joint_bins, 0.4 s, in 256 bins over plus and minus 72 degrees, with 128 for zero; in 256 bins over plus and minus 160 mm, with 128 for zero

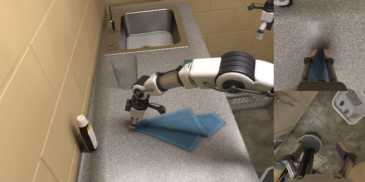R joints 142 -1 102 0 -40 0, 563 -252 98, 0 0 -100, 0 -100 0, 96. L joints 112 25 52 -19 -42 25, 729 532 18, 24 18 -95, 61 -79 0, 21. Torso joints 661. Camera 215 907 803, 56 -46 -69, -71 -69 -11

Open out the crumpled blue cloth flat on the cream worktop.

128 128 128 128 128 128 255 126 128 124 129 128 126 54 128
